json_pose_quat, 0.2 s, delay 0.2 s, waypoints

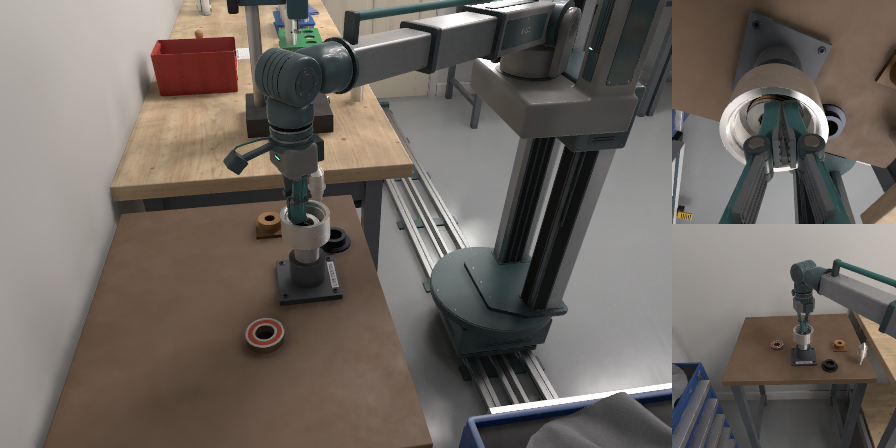R 714 550 153, 0 0 -100, 39 -92 0, 2. Camera 753 1239 628, -12 -80 -59, -99 15 0
{"arm": {"position": [0.714, 0.550, 0.153], "rotation": [0.000, 0.980, 0.197, -0.002], "gripper": 0.002}}

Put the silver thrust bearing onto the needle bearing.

{"arm": {"position": [0.709, 0.550, 0.154], "rotation": [0.000, 0.989, 0.145, -0.002], "gripper": 0.000}}
